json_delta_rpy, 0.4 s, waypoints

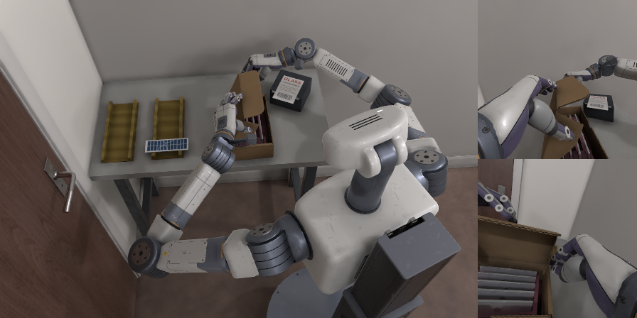R 672 -20 933, -7 63 -78, 57 66 49, 0, tips 16 44 123, 24 52 126, 5 50 125, -10 41 60, -21 41 54. L 531 63 978, 37 -67 -64, -82 8 -56, 96, tips 15 8 124, 22 -104 125, 4 -105 125, -13 -105 122, -28 -104 103. Base. Camera -284 435 2049, 52 -22 -83, -44 -90 -4

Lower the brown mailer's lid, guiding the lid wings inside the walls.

{"right": {"position": {"x": -1.4, "y": -13.6, "z": -20.2}, "rotation": {"roll": 0.0, "pitch": 0.0, "yaw": 0.5}, "thumb": {"thumb_x": -0.3, "thumb_y": 1.8, "thumb_z": -0.7}, "index": {"index_x": -0.3, "index_y": -1.4, "index_z": -0.4}, "middle": {"middle_x": 0.7, "middle_y": 0.0, "middle_z": -0.4}, "ring": {"ring_x": -0.2, "ring_y": 0.3, "ring_z": -0.4}, "little": {"little_x": 0.5, "little_y": 0.1, "little_z": 0.1}}, "left": {"position": {"x": -12.4, "y": -23.3, "z": -19.0}, "rotation": {"roll": 10.4, "pitch": -3.6, "yaw": -4.0}, "thumb": {"thumb_x": 0.2, "thumb_y": -0.6, "thumb_z": 0.1}, "index": {"index_x": 0.2, "index_y": 0.0, "index_z": 0.0}, "middle": {"middle_x": 0.0, "middle_y": -0.6, "middle_z": 0.0}, "little": {"little_x": -0.1, "little_y": -0.2, "little_z": 0.3}}}
